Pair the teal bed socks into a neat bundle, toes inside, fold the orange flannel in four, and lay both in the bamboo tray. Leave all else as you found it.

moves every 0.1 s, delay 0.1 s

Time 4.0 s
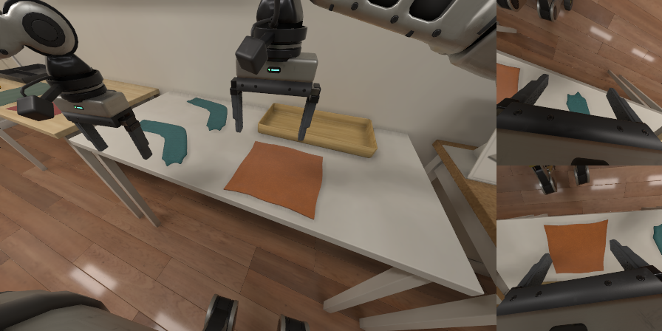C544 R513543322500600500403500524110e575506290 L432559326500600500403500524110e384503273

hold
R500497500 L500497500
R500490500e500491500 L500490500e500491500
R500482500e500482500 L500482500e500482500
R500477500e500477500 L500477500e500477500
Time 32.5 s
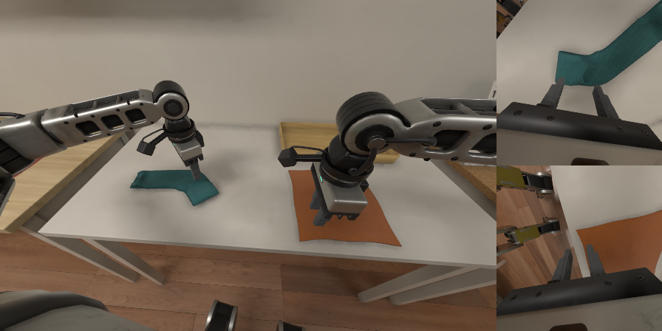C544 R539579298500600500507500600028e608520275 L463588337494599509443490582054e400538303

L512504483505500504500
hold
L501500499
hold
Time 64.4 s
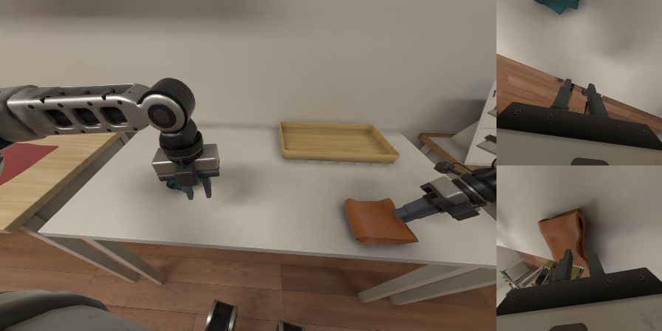C544 R605598308449586503586551496034e630535237 L474579312500600500599500512030e402528305

R508464500499500471500 L490501512
R504474500499502476536 L491501513500501499540
R499487498499507485500 L490502514500501499540
R494497497499512493500 L489502514500501500540
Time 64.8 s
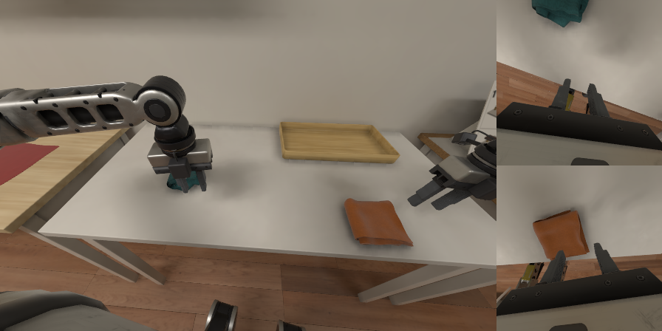C544 R609583308489599502599511493076e630528237 L469580318502600500599498510063e398529301

R490502495500519498500 L488502514500501500540
R487504494500526499500 L488502515500501499500
R484504493501531500500 L487502517501501499500
R483504493501534501500 L486502518501501499500e494498494
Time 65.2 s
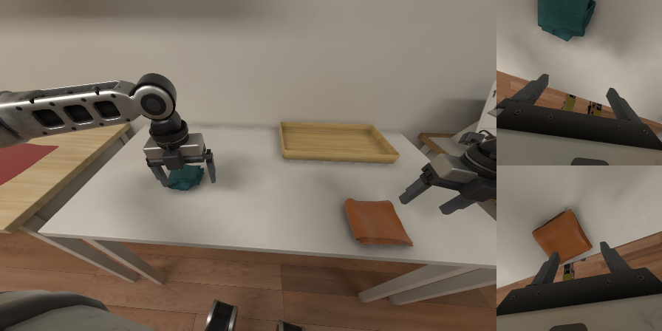C544 R605584306494600503594507467076e630528236 L465581324502600500600498509110e396529299

R483504493501535501500 L485502519500501499500e495498494
R482504493501535502500 L484502521500502499500e496499495
R483504493501534502500 L482503523
R484504493502533501500 L481502525501502499500
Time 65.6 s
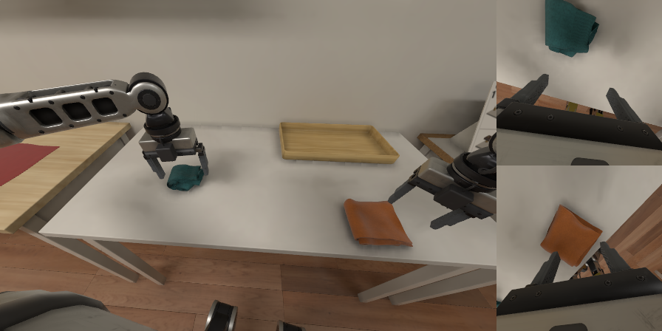C544 R597586303496600509560509421076e631529233 L457582333504600500600496506110e393529296

R484504493502533501500 L478503527501502499500
R483503493502533502500e500498501 L476504530500502499500e498501499
R484503494502531502500 L477504529500502499500
R487503495502526502500 L481503525501502499500
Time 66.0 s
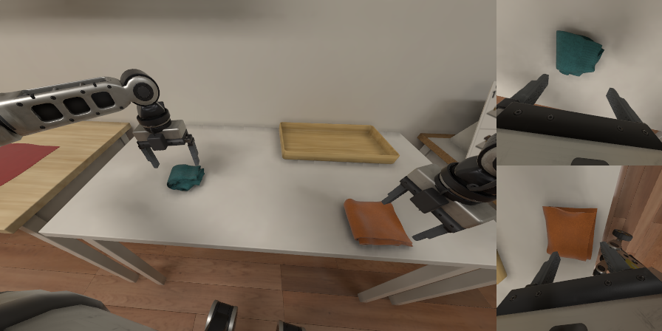C544 R590588300499599513515513402076e631529233 L447584346506600500600494504110e393530296

R493502496501515501500 L489502515501501499500
R497500498501506500500 L496500506
hold
hold
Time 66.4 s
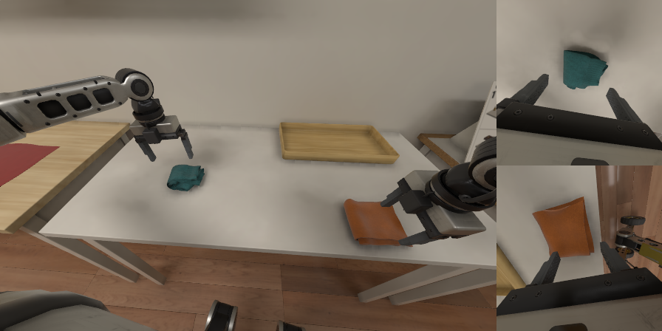C544 R587588298501599515496515401076e631529234 L443585351507600500600493502110e393530296

hold
R506516502
R511532504499501500500
R512535504
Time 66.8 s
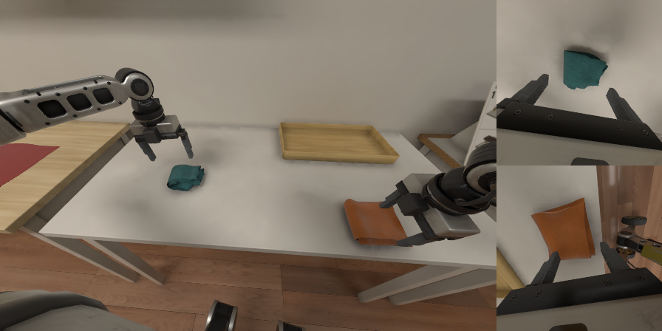C544 R589593299501599515495515401076e631530234 L443585351507600500600493502110e393530296

R508530504500501500500
R504524502
R501520500
R500516499
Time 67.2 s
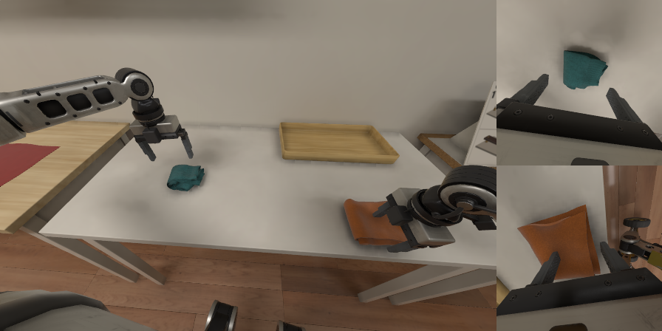C544 R591605300501599514494514401076e631534235 L443585351507600500600493502110e393530296

R501512501501500500492
R501507504502500500500
R500503507504500500478
R501502511507500500500
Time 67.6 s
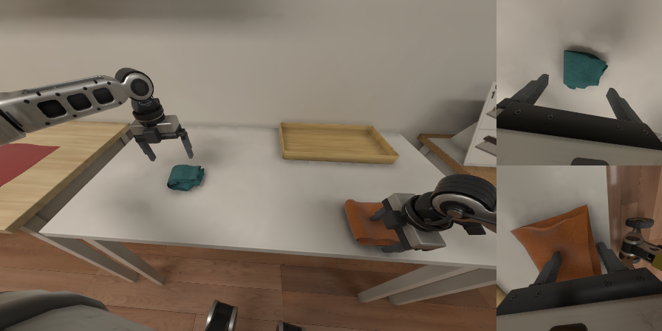C544 R592609302501599517494517402054e631535235 L443584351507600501600493502110e393530296

R501503510509500500490
R501502510513501499490
R501502509515501499490
R501503511511500500490
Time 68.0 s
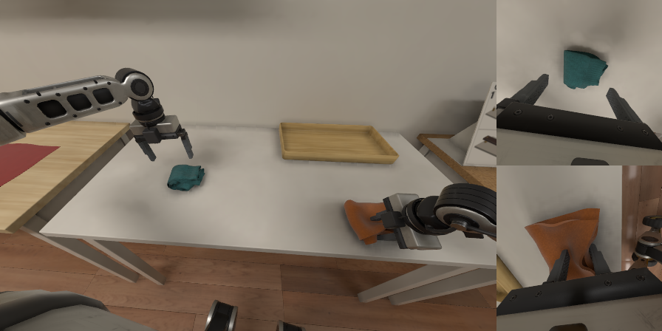C544 R592609306503594533494533406029e631536233 L443584351507600501600493502110e393530296

R500502507504500500490e500498502
R501493509501500500490
R501483511499500500490
R500474508498500500490
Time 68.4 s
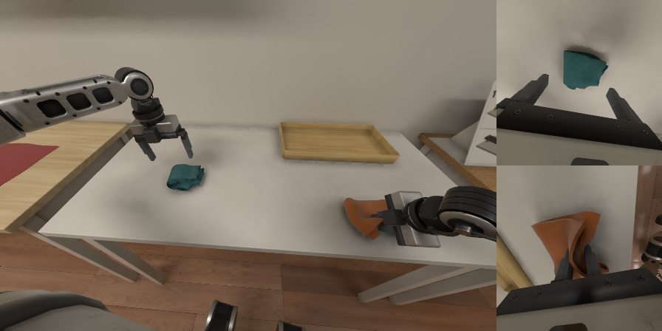C544 R592606308503593538494538408021e631535231 L443584351507600500600493502110e393530296

R500469506499500500491
R500467505499500500493
R500466504500500500493
R500463504500500500494
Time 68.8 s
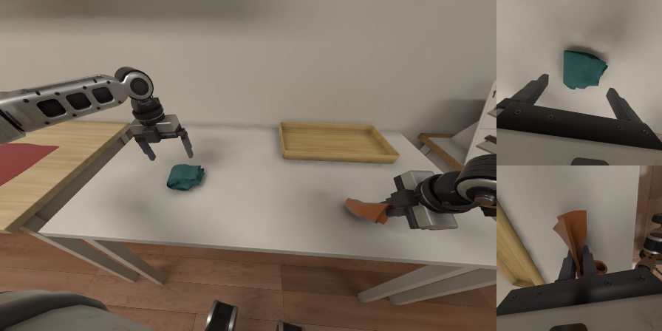C544 R592591311502593536494536407013e631531232 L443584351507600500600493502110e393530296

R501460504500500500494
R500457504501500500494
R500459503502500500500e500488499
R500475501e500491499
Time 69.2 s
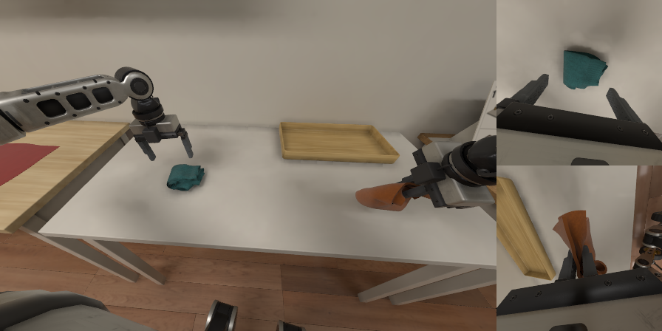C544 R592575312503593537494537407012e631528232 L443584351507600500600493502110e393530296

R500492500e500497500
Re500500500
hold
hold
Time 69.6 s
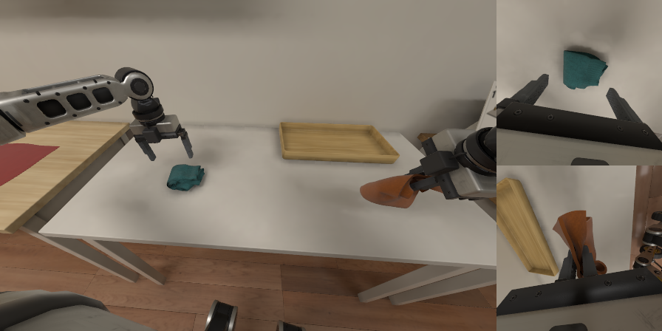C544 R592571312503593537494537407012e631525232 L443584351507600500600493502110e393530296

L500500500
hold
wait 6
L502519498
L504537497
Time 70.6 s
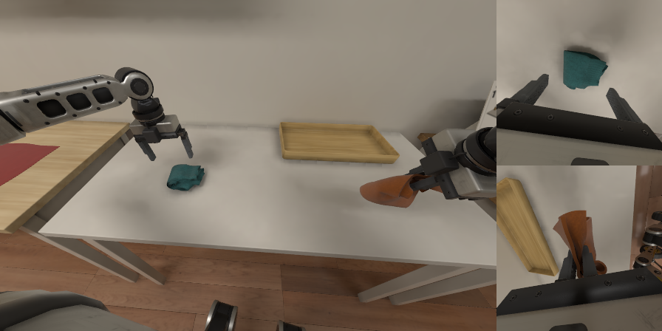C544 R592571313502593537494537407012e631525232 L443584351507600500600493502110e393530296

L503541497
L502535498
L501528499e503505503
L500523500
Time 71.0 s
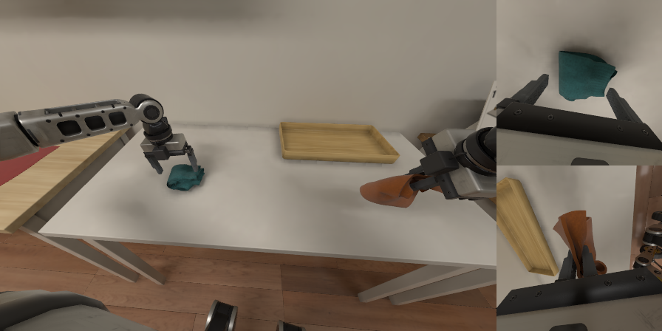C544 R592571312502593537494537407012e631525232 L444600350507600500600493502110e394535296

L500518500
L500514500500501500486
L501508500
L501503500500500500468
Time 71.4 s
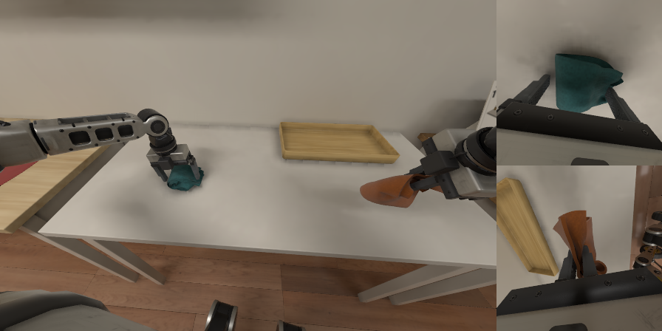C544 R592570312503593537494537407012e631525232 L445608350507600500600493502096e394537297

L501502499
L500502499500500501490
L500502499499500501490
L500502499499500501490
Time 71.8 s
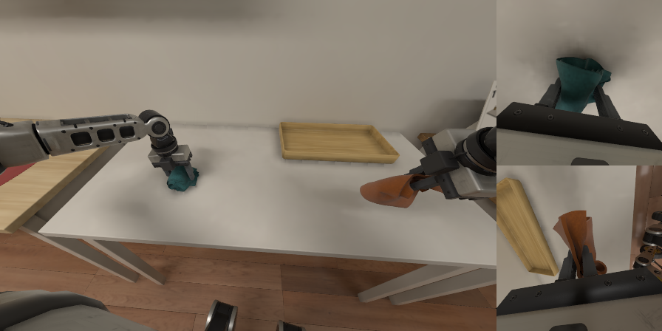C544 R592571313502593537494538407012e631525232 L446608350508600501600492501055e395537298

L500503500500500501490
L499503500500500501490
L499503499499499501490
L498503499499499501490
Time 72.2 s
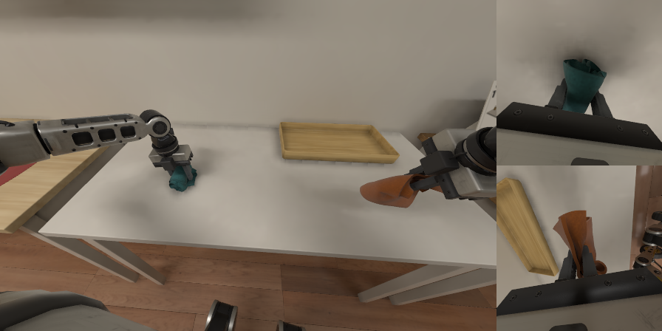C544 R592571313502593537494538407012e631525232 L446608350508600501600492501040e395537298

L498503499499500501490
L498503499499500501490
L498503499499500501490
L498503499500500501490
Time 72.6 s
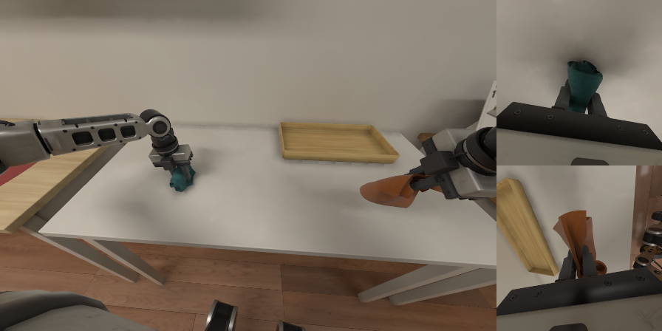C544 R592571313502593537494538407012e631525232 L446608350508600501600492502027e395537298

L498504500500500501490
L498502500499500501490
L499492499499500501490
L499481499499500501490
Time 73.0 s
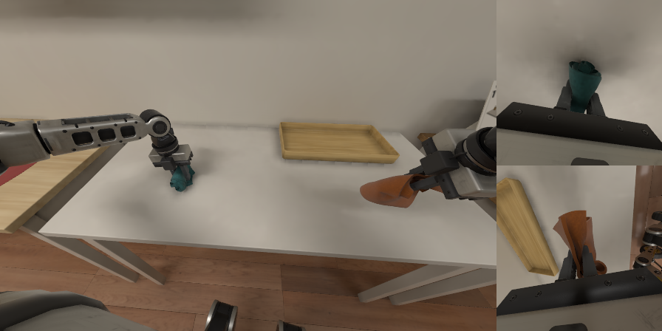C544 R592571313502593537494538407012e631525232 L446608350507600501600492502023e395537298

L500472500
L501466500500500500500
L500462500
L500459500
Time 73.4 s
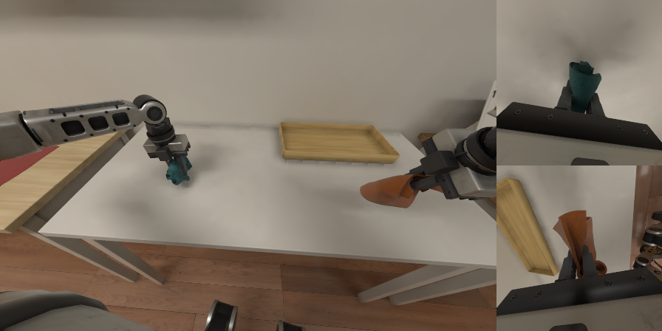C544 R592570312502593537494537407012e631525232 L446597350507600500600493502022e394534297

L500455500
Re500501500 L500455500e501484501
L500471500
L500490500
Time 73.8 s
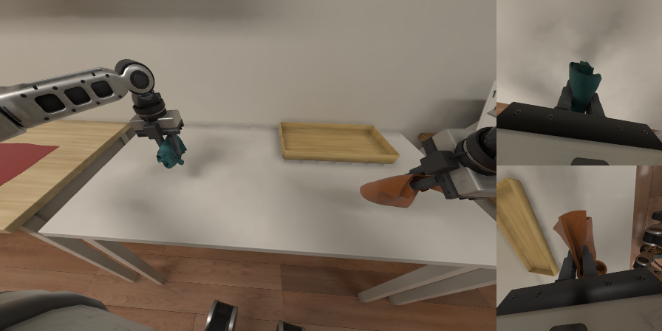C544 R592571313502593537494537407012e631526232 L446578350507600501600493502022e394528297

hold
hold
hold
hold
hold
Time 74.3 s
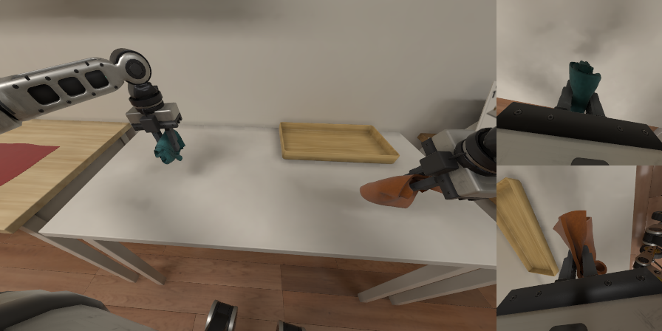C544 R592571312502593537494537407012e631526232 L446576350507600500600493502022e394527297

B502500500
B509500500
B522500500
B537500500
B549500501
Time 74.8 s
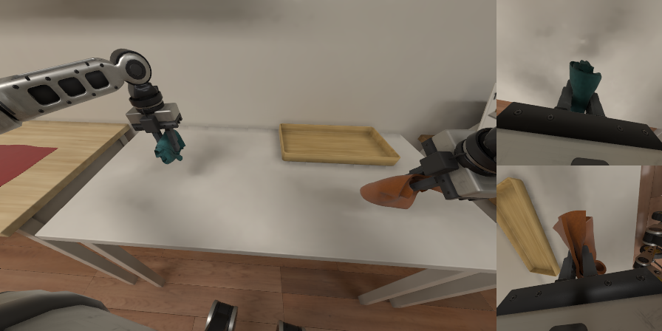C544 R592571313503593538494538408012e632526235 L446575350507600501600493502022e394528300

B555500501
R500500501 B555500500
B549500500
B538500500
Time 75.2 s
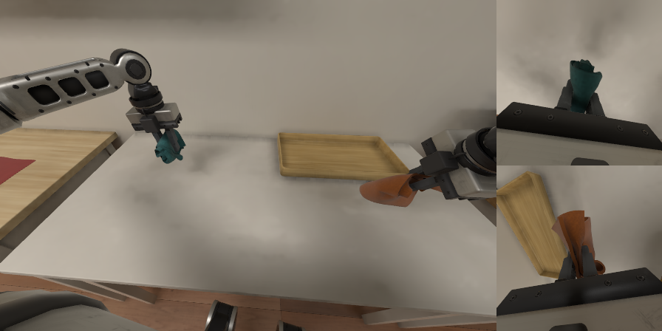C544 R592571313502593537494537407012e631526232 L446576350507600500600493502022e394527297

B524500500
hold
hold
B500500500
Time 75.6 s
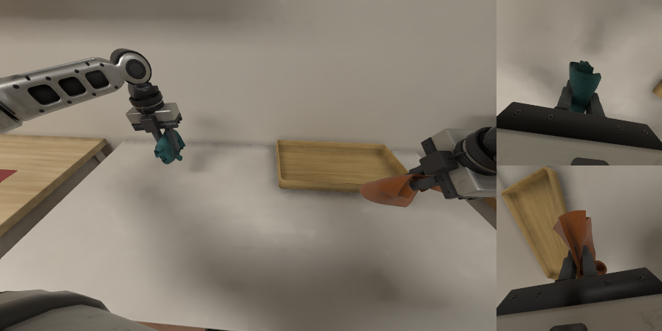C544 R592571312502593537494537407012e631526232 L446576350507600500600493502022e394527296

hold
hold
R507500526501500500500
R514500551503500500500
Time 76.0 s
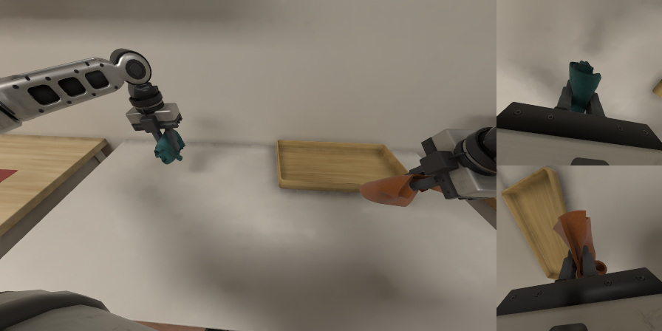C544 R592571313502593537494537407012e631526232 L446576350507600500600493502022e394527297

R517502563503500500500
R518501561504500499500
R517500559504501499500e484498538
R517501559504501499500
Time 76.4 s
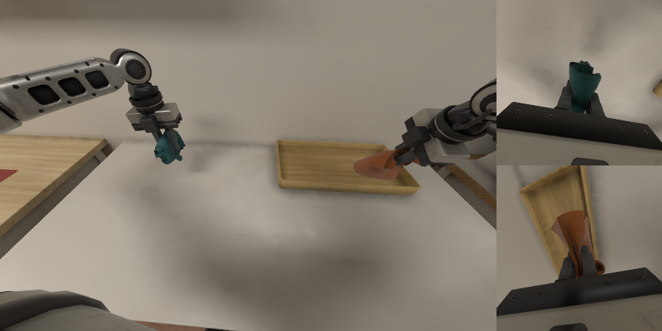C544 R599571337502592540494540409012e627526249 L446576350507600500600493502022e394527297

R517500559505500499500
R516500556
R514500549504500500500
R511500540504501499500
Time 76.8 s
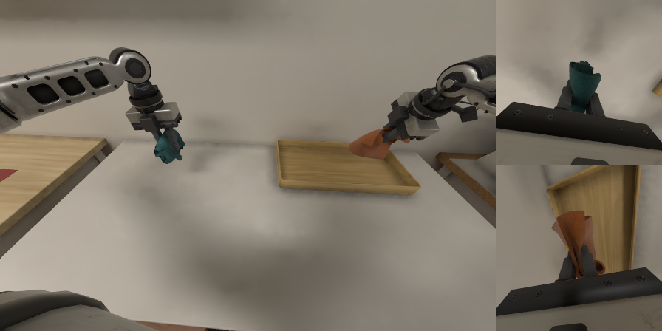C544 R606571362503590544494544410012e616526266 L446575350507600500600493502022e394527297

R507501524
R503500510
R501499502501500500500
hold
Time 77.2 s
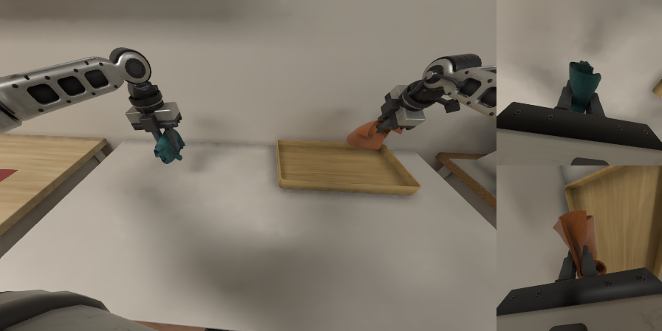C544 R610571373504588547494547412012e608527275 L446575350507600500600493502022e394527297

R500500500
hold
hold
hold
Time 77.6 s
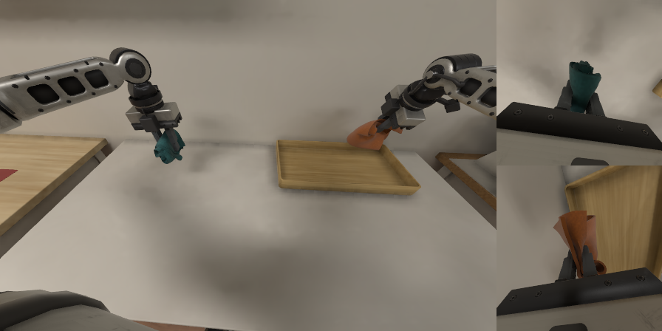C544 R609571373504588547494547412012e609527275 L446575350507600500600493502022e394527297

hold
R500500499
hold
R501500500
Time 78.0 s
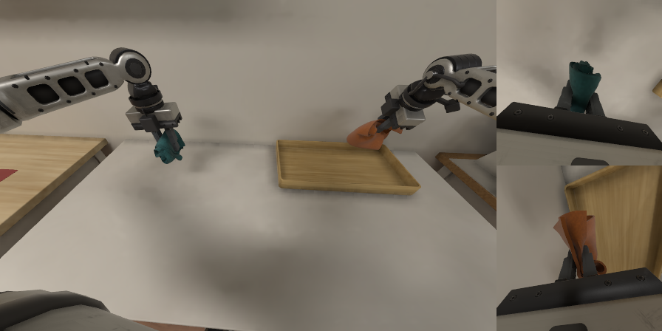C544 R609571373504588547494547412012e609527275 L446575350507600500600493502022e394527297

hold
hold
hold
hold
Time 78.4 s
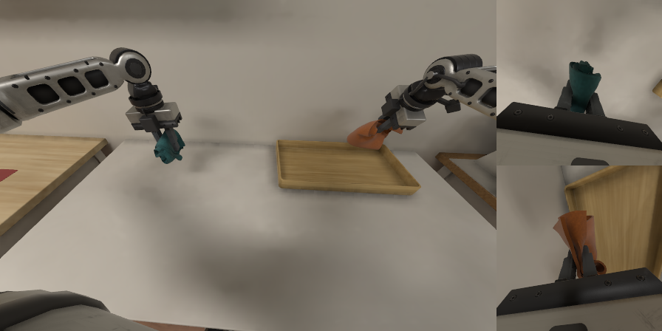C544 R610571373504588547494547412012e609527275 L446575350507600500600493502022e394527297

R500519503503500500500
R500538506506500500500
R500543505507500500500
R500536501507500499500
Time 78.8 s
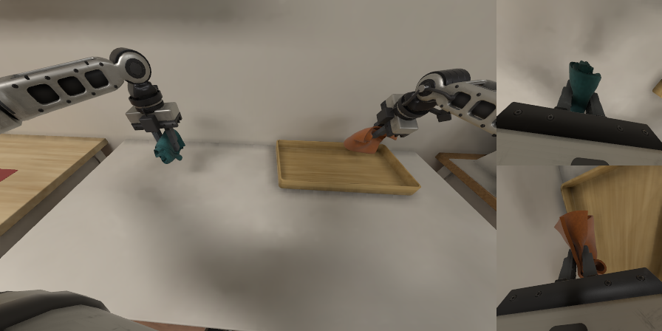C544 R610580374504587550494550414012e609531274 L446575350507600500600493502022e394527297

R500530493506500499500
R499527484506500500500
R499523478504500500500
R498519477502500500500
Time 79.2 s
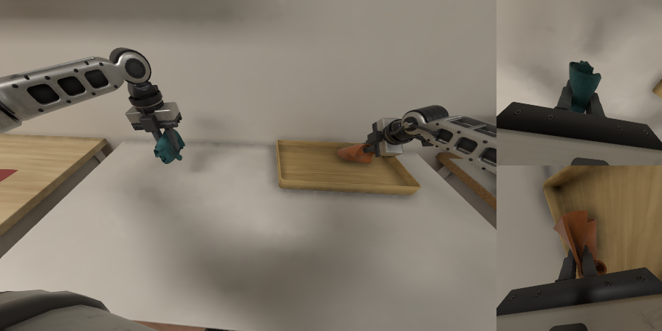C544 R609594371504582558494558419012e614539268 L446575350507600500600493502022e394527297

R498516477e513502480
R498514477e511501483
R499508484e508499487
R500504492500500500524
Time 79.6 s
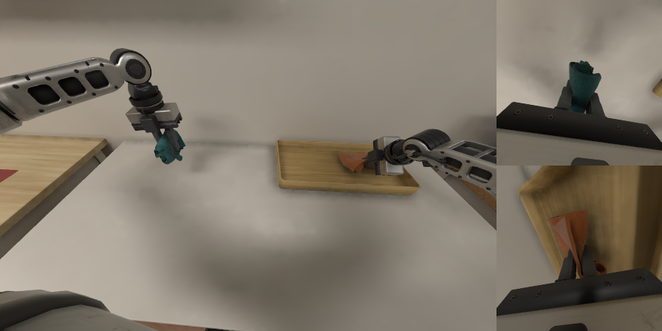C544 R608601361505581559494559419012e620541260 L446576350507600500600493502022e394527297

R500501498
R500500499
hold
hold
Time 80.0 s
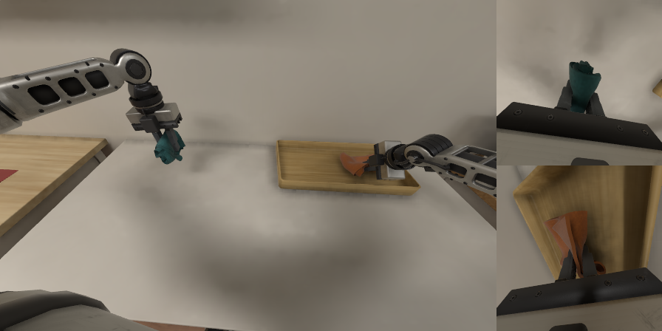C544 R608602359505581559494559419012e621540258 L446576350507600500600493502022e394527297

hold
hold
hold
hold
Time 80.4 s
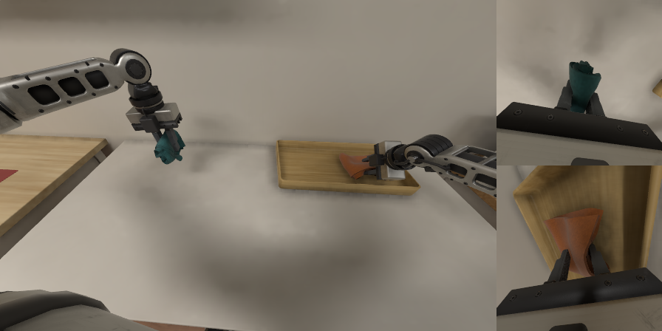C544 R608602359505581559494559419036e621540258 L446576350507600500600493502022e394527297

hold
hold
R499490487497500500504 L512500502501500499500
R498480474494500501500 L524501504502501498500
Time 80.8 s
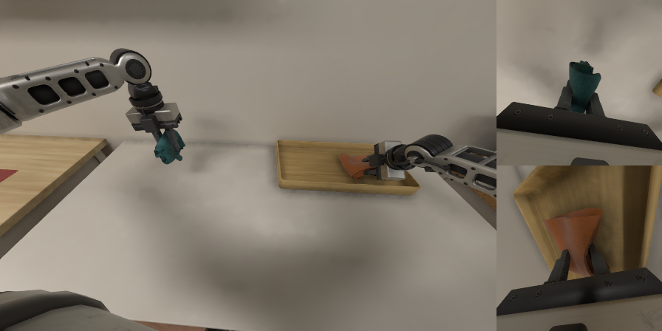C544 R608602359505581559494559419036e621540258 L446576350507600500600493502022e394527297

R499470473490500501500 L528501504503501498500
R499464478485500501510 L527500504503501498500
R498455483480500501500 L527500505503501498500
R498452486476499502500 L529501505503501497500
